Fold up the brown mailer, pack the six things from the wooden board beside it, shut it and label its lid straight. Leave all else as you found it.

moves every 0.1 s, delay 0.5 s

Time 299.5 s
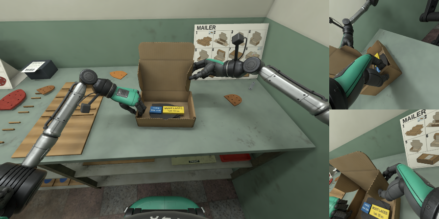C550 R528578365413550496501510599032t514523624i524570625m506570625r490540566l478539559e610561269 L471607336519597513402518513003t518460623i523441625m510442624r490457556l478458551e411587262 E500543

R488501508i500496500 Lt504464480
R488501507i500495500m500496500
R492502504i500495500m500496500
Ri500495500m500496500
Ri500501500m500496500
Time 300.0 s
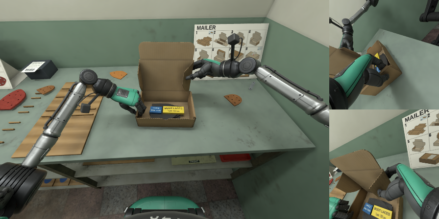C550 R526578366413550496502510599031t515523625i524568625m506568625r490540566l478539559e609561270 L471607336519597513402518513003t518460623i523441625m510442624r490457556l478458551e411587262 E500543

Ri500502500m500496500
Rt501509498i499496499m500498499
Rt502525493i498487496m500491496r500500497l501500498
Rt504538485i497480493m499484492
R500500501t504535484i497481492m499482491r500500497l501500497
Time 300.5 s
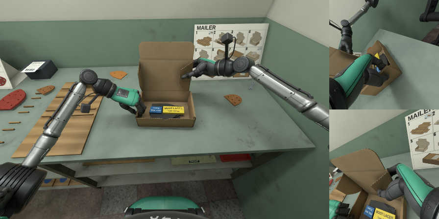C550 R523578368413550496502510599026t515522625i524563626m506563625r490540566l478539559e607562272 L471607336519597513402518513003t518460623i523441625m510442624r490457556l478458551e411587262 E500543

Rt503526488i498482493m499484492r500500497
Rt503523490i498483494r500500497l500500498
Rt502520492i497486495m499487494r500500497l500500498
R501499501t502520491i496490495m500490495r500500497l500500498
Rt502519492i499490495m500491495l500501498
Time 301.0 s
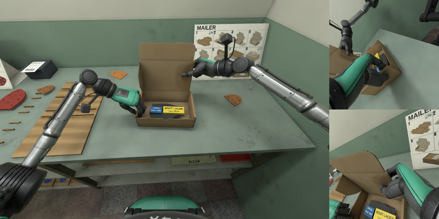C550 R523578368413550496502510599003t515538621i522556623m505556623r490540563l479540557e607562272 L471607336519597513402518513003t518460623i523441625m510442624r490457556l478458551e411587262 E500543

Rr500501497l500501498
Rt502518493l500501498
R501499500t502521492i497486495m500487494l500501498
Rr499501499
Rt501511496i499493497m499493497r500501500
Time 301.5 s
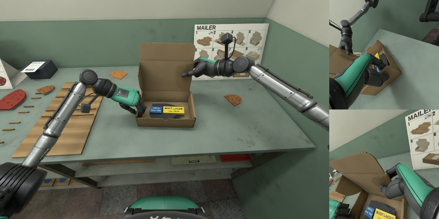C550 R523578368413550496502510599003t515537622i523554624m506555623r490540559l479540553e607562272 L471607336519597513402518513003t518460623i523441625m510442624r490457556l478458551e411587262 E500543

Rt500501499i501501499m499500499r500500501l500499501
Rt500500499i500502499m499502499
R500500501t500499500i500502500m499502500 Lt504465480i496521490m495518490
R500500501t500499500i500502500m499502500
Rt500499500i500502500m499503500
Rt501492500i500511500m500511500r500500502l500500502
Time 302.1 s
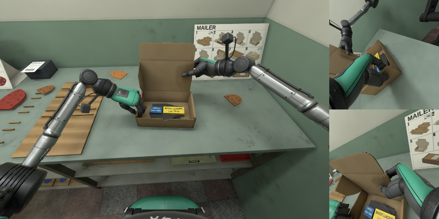C550 R523578368413550496502510599005t515535623i524554624m506555624r490541557l478541551e607562272 L471607336519597513402518513003t518460623i523441625m510442624r490457556l478458551e411587262 E500543

Rt501484501i501518501m501516501
Rt501483501i500517500r500499506l501499505
Rt501487501i500507501m501506501l500500503
Rt501493500r500500504l500500503
Rt500497500r500500502l500500502
